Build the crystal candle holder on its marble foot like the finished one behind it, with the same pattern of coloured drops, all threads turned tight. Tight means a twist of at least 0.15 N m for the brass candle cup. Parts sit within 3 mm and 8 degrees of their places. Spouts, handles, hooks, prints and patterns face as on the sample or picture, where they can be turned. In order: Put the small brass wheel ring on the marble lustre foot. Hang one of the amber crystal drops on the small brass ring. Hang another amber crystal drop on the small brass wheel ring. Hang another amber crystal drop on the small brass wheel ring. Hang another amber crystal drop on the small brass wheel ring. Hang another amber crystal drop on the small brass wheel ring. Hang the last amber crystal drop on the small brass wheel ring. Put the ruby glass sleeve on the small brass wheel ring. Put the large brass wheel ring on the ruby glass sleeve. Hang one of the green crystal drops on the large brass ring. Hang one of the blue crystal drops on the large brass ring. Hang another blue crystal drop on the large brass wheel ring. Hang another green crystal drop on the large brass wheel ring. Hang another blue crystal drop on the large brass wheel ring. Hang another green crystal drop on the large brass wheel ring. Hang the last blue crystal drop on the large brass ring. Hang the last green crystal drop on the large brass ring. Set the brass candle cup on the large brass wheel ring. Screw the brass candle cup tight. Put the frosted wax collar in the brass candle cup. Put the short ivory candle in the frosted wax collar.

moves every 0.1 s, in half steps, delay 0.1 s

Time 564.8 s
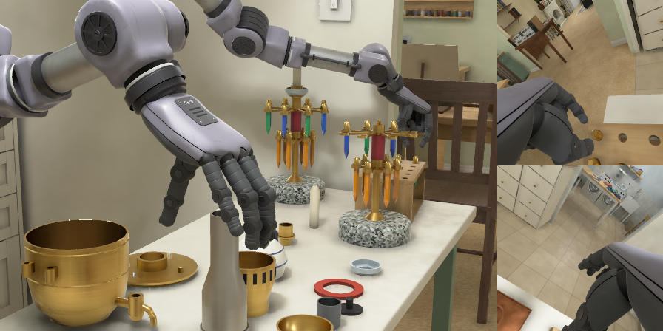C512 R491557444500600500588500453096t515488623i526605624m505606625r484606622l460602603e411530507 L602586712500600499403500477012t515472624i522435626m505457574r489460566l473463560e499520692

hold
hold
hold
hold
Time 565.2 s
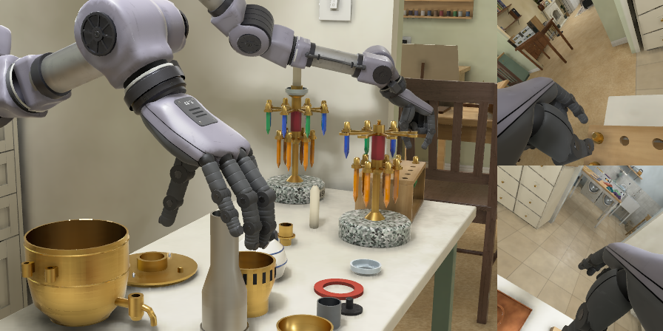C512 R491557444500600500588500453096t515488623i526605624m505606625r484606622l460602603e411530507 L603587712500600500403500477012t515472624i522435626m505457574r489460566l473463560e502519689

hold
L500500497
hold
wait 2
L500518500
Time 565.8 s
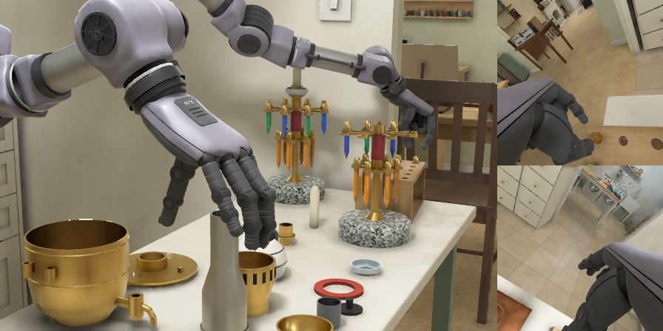C512 R491557444500600500588500453096t515488623i526605624m505606625r484606622l460602603e411530507 L603587711500600500403500477012t515472624i522435626m505457574r489460566l473463560e502519689

L501536501t500499500i500502500
L500540500t500496500i500505500
L500530500
L500518500t500496500i500506500
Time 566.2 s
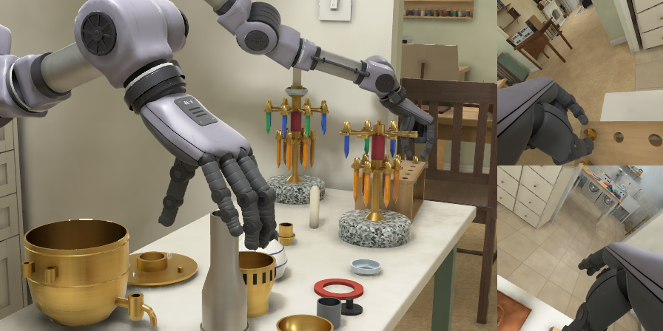C512 R491557444500600500588500453096t515488623i526605624m505606625r484606622l460602603e411530507 L603594711500600500403500477008t515470624i522438626m505457574r489460566l473463560e506518684

L500506500t500496500i500506500
Li500506500
Lt500496500i500506499
L500500500t500498499i500504498
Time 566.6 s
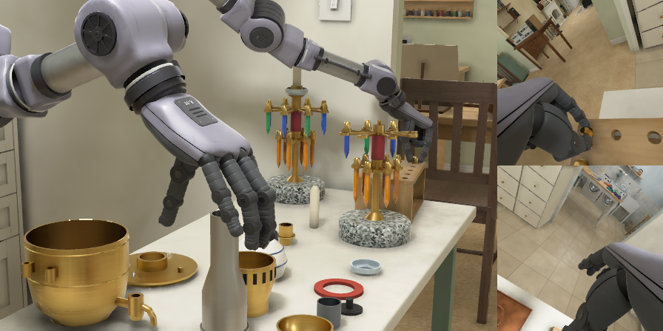C512 R491557444500600500588500453096t515488623i526605624m505606625r484606622l460602603e411530507 L603595711500600500403500477002t515467624i521443626m505457574r489460566l473463560e508516682

Lt501492497i500509496m500500498r500500499l500500498
L500498500t502487495i499513494m500500497r500500497
L500482500t502486496i499514495m500500497l500500497
L500462503500498500500m500500497r500500497
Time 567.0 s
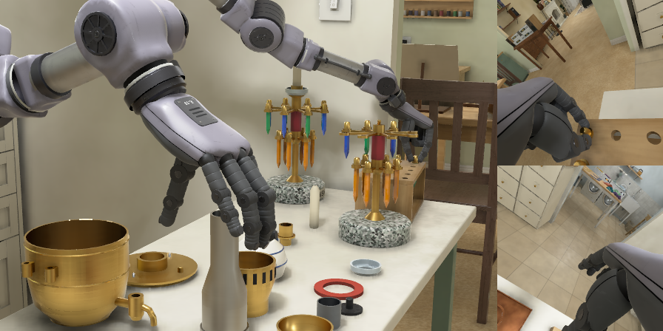C512 R491557444500600500588500453096t515488623i526605624m505606625r484606622l460602603e411530507 L603595711500600500403500477000t514466623i521445625m505457572r489460564l473462558e508516682

L500434503m500500497r500500497l500500498
L500410500i499513494m500500497l500500498
L500394500m500500497r500500497l500500498
L500388497
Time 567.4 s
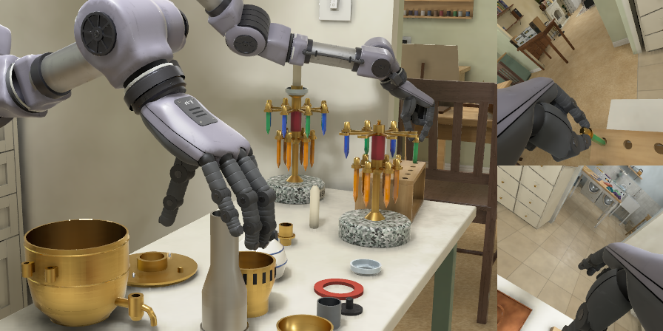C512 R491557444500600500588500453096t515488623i526605624m505606625r484606622l460602603e411530507 L603579712500600501403500476000t514466624i521445625m505457568r489460561l473462555e500519692

L500390492t504487496m500500497r500499497l500499498
L498396485
L495412470
L494424454m500499498r500499498l500499498
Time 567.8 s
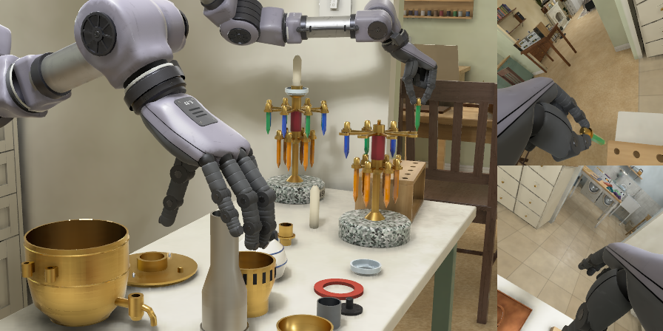C512 R490557444500600500588500453096t515488623i526605624m505606625r484606622l460602603e411530507 L603557709500600501403501476000t514466624i521445625m505457565r488459557l473462553e497514703

L491446437
L487462423
L484480409
L482490396
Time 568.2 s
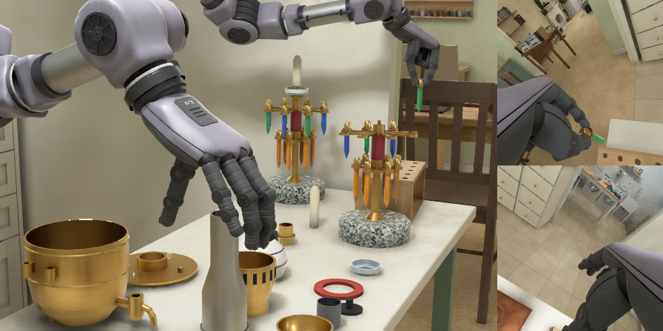C512 R491557445500600500588500453096t515488623i526605624m505606625r484606622l460602603e411530507 L600546695500600500403500476000t514466624i521445625m505456563r488458556l472461551e496514704

L477496389
L475500389
L471502394
L465500394
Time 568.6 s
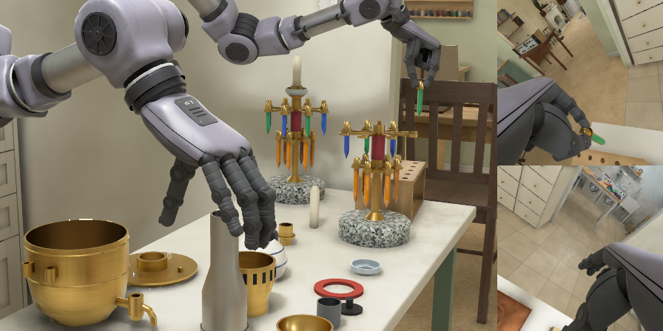C512 R491557444500600500588500453096t515488623i526605624m505606625r484606622l460602603e411530507 L595545672500600500403500476000t514466624i521445625m505456563r488458556l472461551e496524690

L459500394
L455502396
L451502397
L448500400
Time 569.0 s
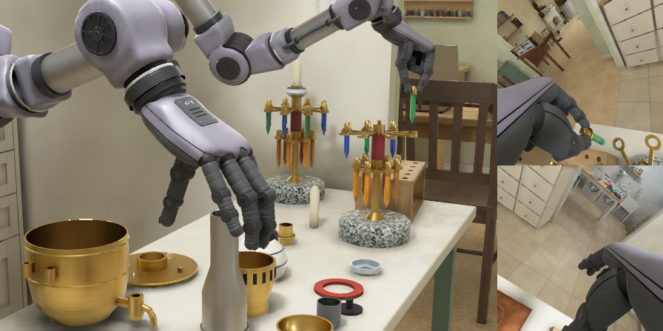C512 R491557444500600500588500453096t515488623i526605624m505606625r484606622l460602603e411530507 L585545649500600500403500476000t514466624i521445625m505456563r488458556l472461551e493533670

L450500404
L453500410
L462502429
L473500453
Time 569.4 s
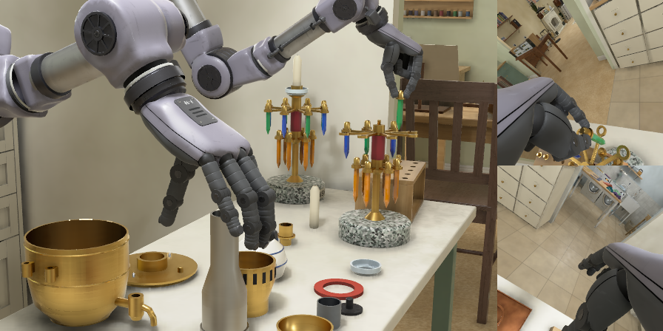C512 R490557444500600500588500453096t515488623i526605624m505606625r484606622l460602603e411530507 L575545630500600500403500476000t514466624i521445625m505456563r488458556l472461551e486539648

L488500478
hold
Lt505487496r500499500l500499499
L500500500
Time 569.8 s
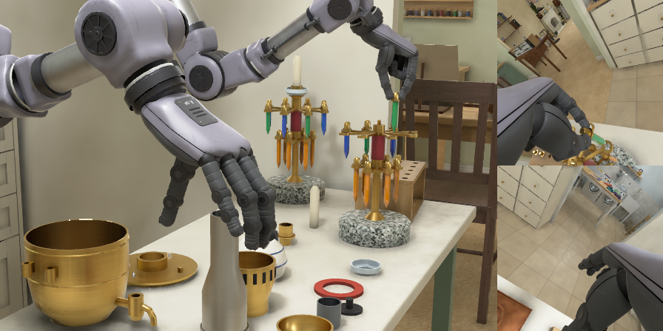C512 R491557444500600500588500453096t515488623i526605624m505606625r484606622l460602603e411530507 L572545626500600500403500476000t514466624i521445625m505456563r488458556l472461551e482539641

L500502500
L499510501
L497522503
L497528503
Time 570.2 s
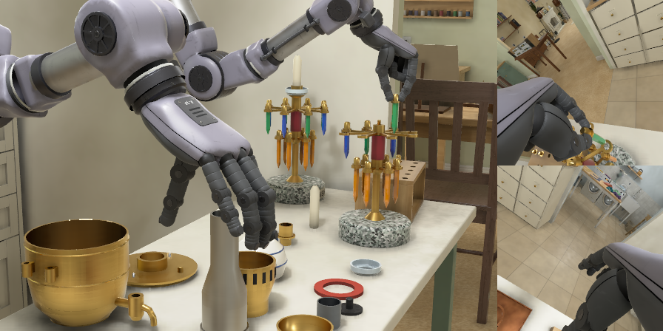C512 R491557444500600500588500453096t515488623i526605624m505606625r484606622l460602603e411530507 L572547626500600500403500476001t515466624i521445625m505456563r488457556l472460550e482539641

L499530501
L500538500
L499546499
L499550499
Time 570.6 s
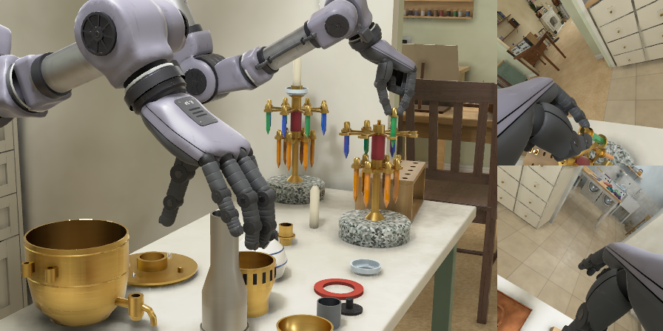C512 R491557444500600500588500453096t515488623i526605624m505606625r484606622l460602603e411530507 L572554626500600500403500476001t515466624i521445625m505456563r488457556l472460550e479541643

L501546499
L501538499
L500524500
L500510500
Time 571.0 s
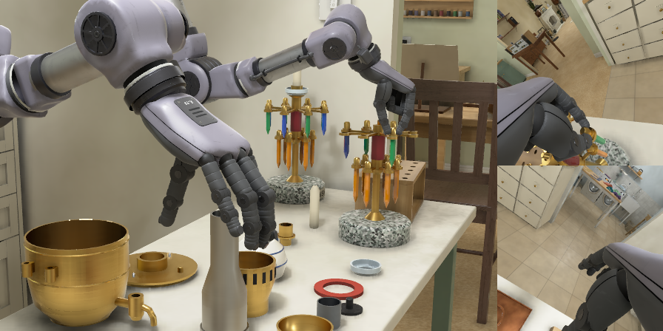C512 R490557444500600500588500453096t515488623i526605624m505606625r484606622l460602603e411530507 L572563626500600500403500476001t515466624i521445625m505456563r488457556l472460550e476543644

L500504500
hold
hold
Lt502490497i499509497
Lt501496499i500503499
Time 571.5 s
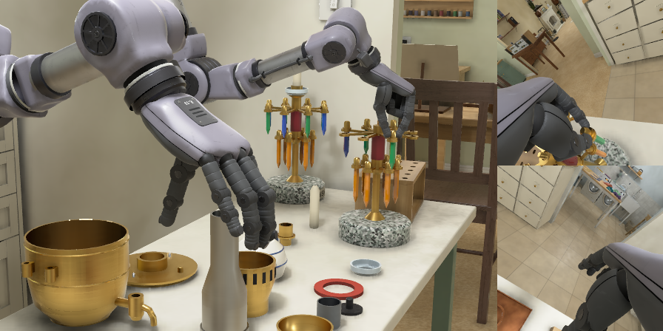C512 R491557444500600500588500453096t515488623i526605624m505606625r484606622l460602603e411530507 L572564626500600500403500476001t515466624i521445625m505456563r488457556l472460550e475543644

Lt500501500i500499500
hold
Lt500501500
Lt500501500i500500499
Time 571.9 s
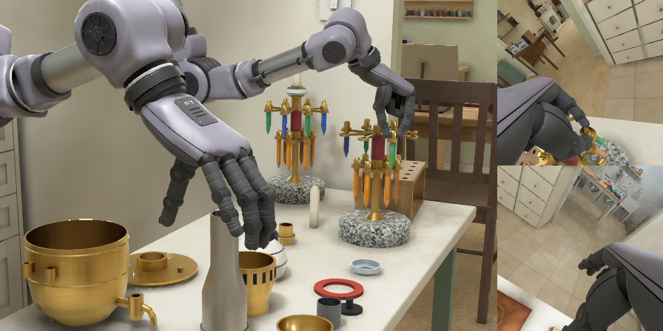C512 R491557444500600500588500453096t515488623i526605624m505606625r484606622l460602603e411530507 L572564626500600500403500476003t515467624i521443626m505456563r488457556l472460550e475543644

Lt500503500i500498500
Li500497500
Lm500500501
Lt501500500i500497500m500501505r500502505l500501504
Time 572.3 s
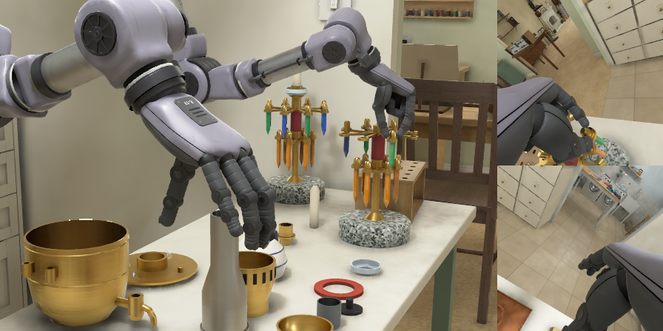C512 R491557444500600500588500453096t515488623i526605624m505606625r484606622l460602603e411530507 L572564626500600500403500476007t515470624i522441625m505456563r488457556l472460550e475543644

L500496500t501500500i500497500m500502507r500503506l501503505
L499482501t500502500i501495500m500501507r500502508l501502506
L500466506m500500506l500501505
L502458527m500499504r500500504l500500504
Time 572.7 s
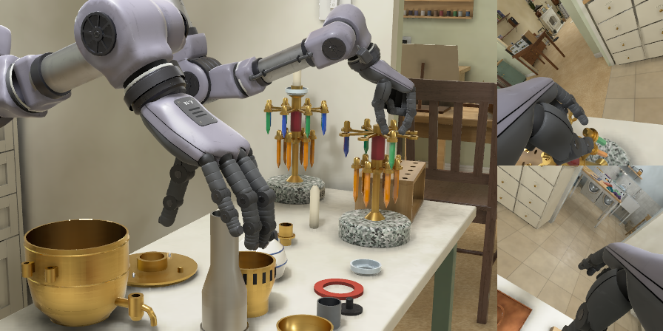C512 R490557444500600500588500453096t515488623i526605624m505606625r484606622l460602603e411530507 L572562626500600500403500476009t516471624i522436625m505457571r489460563l473462556e475543644

L503458555
L503470585500498500500t500501500
L505482603500496500500m500500501
L506492612
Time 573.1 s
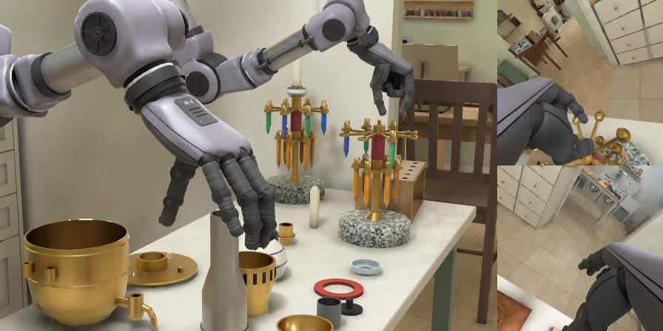C512 R491557444500600500588500453096t515488623i526605624m505606625r484606622l460602603e411530507 L572554639500600500403500475011t515472624i522435625m505456574r489460566l473462559e479542655

L506496612500498500500
L506498612500496500500
L506500609
L506500612500498500500
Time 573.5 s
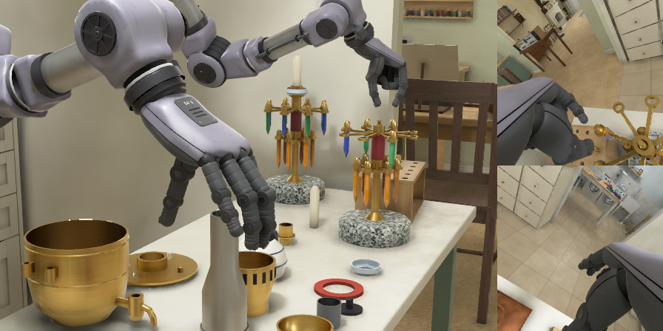C512 R490557444500600500588500453096t515488623i526605624m505606625r484606622l460602603e411530507 L574554663500600500404500473012t515473624i522435625m505457574r489460566l473462559e481536685

L504502610500498500500
L505508600500498500500
L505518589500498500500
L504534575500496500500
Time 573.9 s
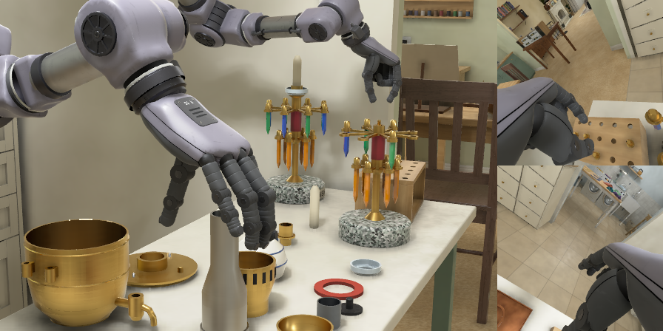C512 R491557445500600500588500453096t515488623i526605624m505606625r484606622l460602603e411530507 L575555685500600500404500472012t515473624i522435625m505457574r489460566l473462559e479516715

L504550564
L502570548
L500584535500498500500
L501596520
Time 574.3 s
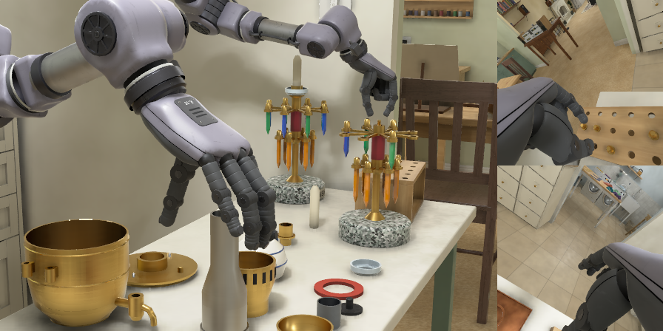C512 R491557445500600500588500453096t515488623i526605624m505606625r484606622l460602603e411530507 L576567697499600500405499470012t515473624i522435625m505457574r489460566l473462559e477510722

L500596506501498499500
L499580499501498499500
L500554497
L501526499
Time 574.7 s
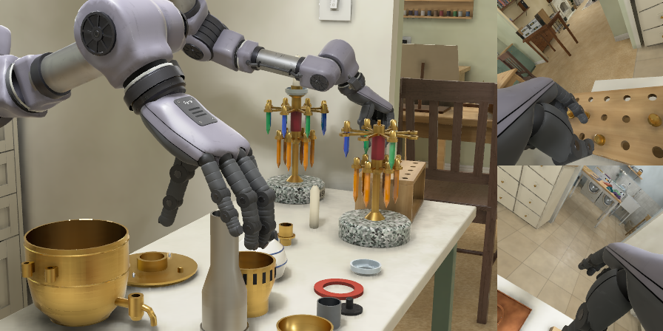C512 R490557444500600500588500453096t515488623i526605624m505606625r484606622l460602603e411530507 L576585699499600500405499469012t515473624i522435625m505457574r489460566l473462559e473524711

L500508500
hold
hold
L501500499
hold
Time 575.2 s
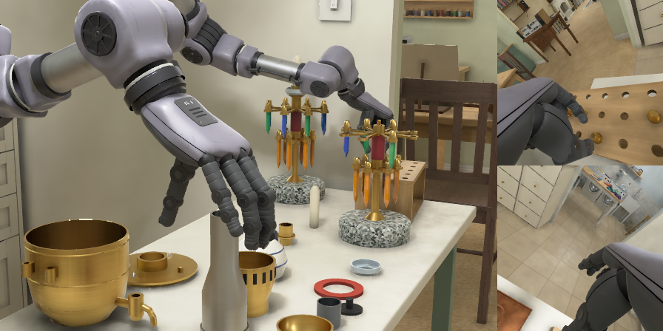C512 R491557445500600500588500453096t515488623i526605624m505606625r484606622l460602603e411530507 L576587699500600500405500469012t515473624i522435625m505457574r489460566l473462559e473526708

L500510500
L500528503
L499538501t500497500i500503500
L500536500t500496500i500504500
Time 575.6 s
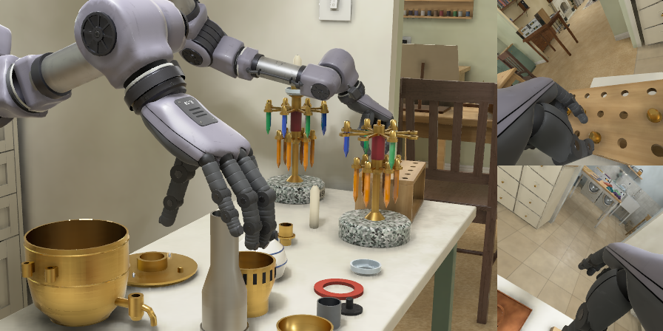C512 R491557445500600500588500453096t515488623i526605624m505606625r484606622l460602603e411530507 L576590699500600500405500469012t515473624i522435625m505457574r489460566l473462559e473527706

L500524500t500496500i500504500
Lt500496500i500504500
L500502500t500496500i500504500
Li500504500
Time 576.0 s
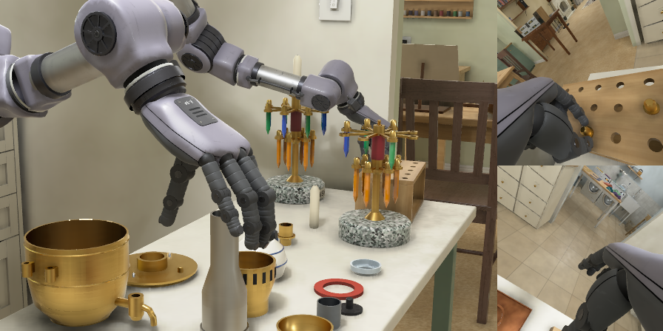C512 R490557444500600500588500453096t515488623i526605624m505606625r484606622l460602603e411530507 L576595699500600500405500469005t515468624i522439625m505457574r489460566l473462559e473530703

Lt500496500i500505500
Lt500501500i500503500
Lt500496499i499505498m500500499
Lt501490497i499509496m500500497r500500497l500500498
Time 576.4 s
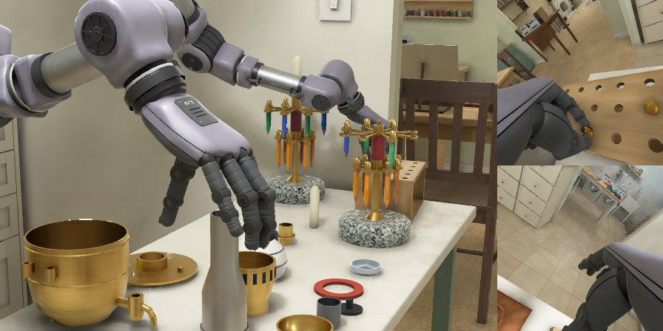C512 R491557444500600500588500453096t515488623i526605624m505606625r484606622l460602603e411530507 L576595699500600500405500469002t515467625i521443626m505457574r489460566l473462559e473530703

Lt502485495i499512495
Lm500500497r500500497l500500497
Lt502486495i499513495m500500497r500500497
Lm500500497l500500498
